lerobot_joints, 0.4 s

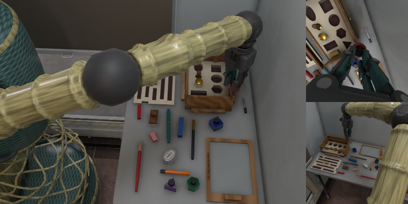R joints 127 13 48 81 -47 -71 1, 836 -2 150, 0 0 -100, 71 -71 0, 18. Torso joints 481. Camera 591 -820 1074, -2 62 -78, 100 1 -1
{"j1.pos": 126.7, "j2.pos": 13.3, "j3.pos": 48.4, "j4.pos": 80.5, "j5.pos": -47.2, "j6.pos": -70.9, "j7.pos": 1.1, "grip.pos": 16, "t1.pos": 480.9}

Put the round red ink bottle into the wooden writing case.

{"j1.pos": 127.1, "j2.pos": 6.3, "j3.pos": 49.7, "j4.pos": 80.2, "j5.pos": -44.1, "j6.pos": -69.0, "j7.pos": 8.5, "grip.pos": 0, "t1.pos": 480.9}
